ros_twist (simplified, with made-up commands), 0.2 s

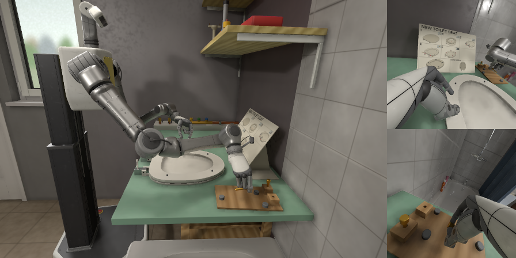R 687 -500 827, 21 -9 -97, -21 -98 4, 1, tips 18 39 122, 19 64 123, 7 48 68, -11 47 60. L 519 -28 894, -11 -70 -71, -99 15 0, 16, tips 15 -28 135, 16 -73 136, 7 -47 80, -11 -43 72. Base. Camera 329 -1107 1281, 20 93 -30, 98 -21 2

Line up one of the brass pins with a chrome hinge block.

right_twist: {linear: {x: -0.038, y: 0.063, z: 0.041}, angular: {x: 0.01, y: 0.05, z: 0.25}}
right_gripper: {position: 0.000}
right_thumb: {thumb_x: 0.000, thumb_y: 0.000, thumb_z: 0.000}
right_index: {index_x: 0.000, index_y: 0.000, index_z: 0.000}
right_middle: {middle_x: 0.000, middle_y: 0.000, middle_z: 0.000}
right_ring: {ring_x: 0.000, ring_y: 0.000, ring_z: 0.000}
left_twist: {linear: {x: 0.000, y: 0.000, z: 0.000}, angular: {x: 0.00, y: 0.00, z: 0.00}}
left_gripper: {position: 0.015}
left_thumb: {thumb_x: 0.000, thumb_y: 0.000, thumb_z: 0.000}
left_index: {index_x: 0.000, index_y: 0.000, index_z: 0.000}
left_middle: {middle_x: 0.000, middle_y: 0.000, middle_z: 0.000}
left_ring: {ring_x: 0.000, ring_y: 0.000, ring_z: 0.000}
cmd_vel: {linear: {x: 0.000, y: 0.000}, angular: {z: 0.00}}
